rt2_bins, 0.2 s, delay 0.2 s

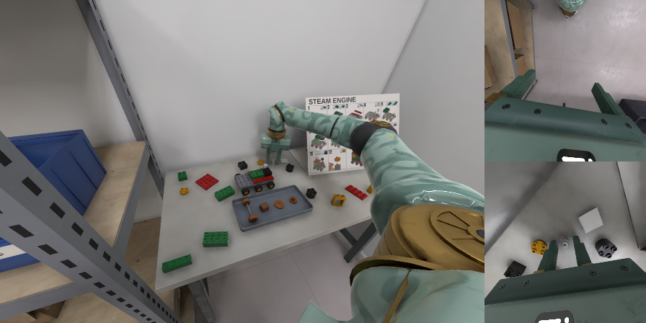R 539 -539 18, -1 0 -100, -79 -61 1, 30. L 225 463 152, 0 -1 -100, -86 50 0, 110. Base. Head -42 36. Camera 205 -59 430, 60 -54 -59, -67 -74 0

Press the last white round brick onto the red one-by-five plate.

0 128 128 128 128 128 126 254 128 128 128 128 128 128 0 128 128 128 128 128
